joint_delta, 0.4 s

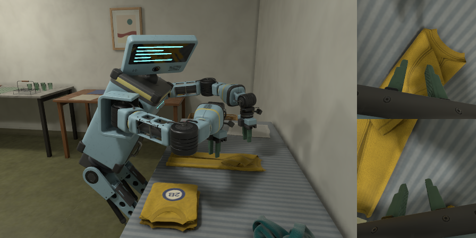R joints 115 37 -83 114 88 -95 34, 453 -139 895, 0 0 -100, 68 -73 0, 33. L joints 127 12 -101 67 -84 83 -102, 620 66 898, 7 2 -100, 40 -92 1, 33. Torso joints 366. Base. Camera 465 -1232 1388, -15 95 -29, 99 16 -1

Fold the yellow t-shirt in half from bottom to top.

R505446491369486507299503 L487485507426529518600503 T499 B500500500
